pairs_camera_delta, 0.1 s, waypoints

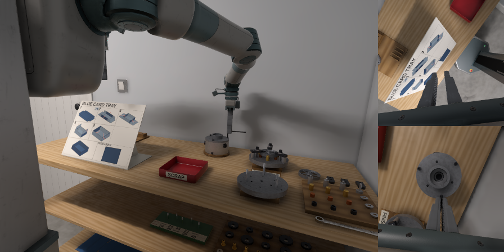R 211 26 1138, -2 98 21, 23 -20 95, 4. L -367 -212 939, -1 98 21, 31 20 -93, 18. Base. Camera 390, 1 -98 -21

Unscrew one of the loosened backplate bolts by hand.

R: position x=+1 y=-1 z=+3 rotation rx=+0.2 ry=-16.0 rz=-3.5 grip=-4 | L: position x=-1 y=-1 z=+0 rotation rx=+0.0 ry=-0.2 rz=-0.2 | base forward=+0 left=+1 turn_left=+0.0
